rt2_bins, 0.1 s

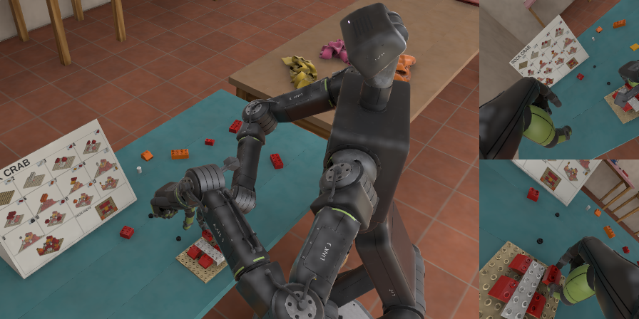R 398 79 59, 0 2 -100, 90 -44 -1, 15, tips 15 26 124, 15 67 125, 7 45 63, -10 42 56, -22 42 51. L 401 289 335, 0 0 -100, -90 44 0, 22, tips 15 -21 124, 15 -73 125, 6 -44 74, -10 -40 66, -22 -40 59. Base. Camera 93 977 1164, 18 -74 -65, -96 -27 4

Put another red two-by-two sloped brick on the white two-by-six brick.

0 128 128 127 128 128 128 255 128 128 128 128 128 128 128 128 128 128 128 128 128 128 128 128 128 128 128 128 128 194 128 128 128 128 128 128 128 128 128 128 128 128 128 128 128 128 128 128
